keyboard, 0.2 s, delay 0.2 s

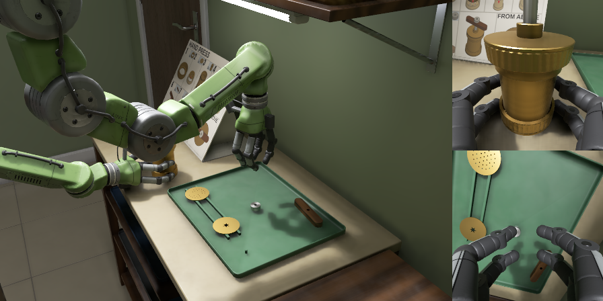R 52 558 986, -1 100 0, 66 0 75, 25, tips 18 -21 146, 18 19 146, -18 20 146, -18 -20 146. L -206 650 1143, 76 20 62, 63 -1 -77, 58, tips 18 36 146, 18 -37 147, -18 -43 146, -18 42 146. Base. Camera 683, -2 47 88, 100 3 0

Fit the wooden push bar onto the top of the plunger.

R> d43 f16 s29 e9 z4 L> x14
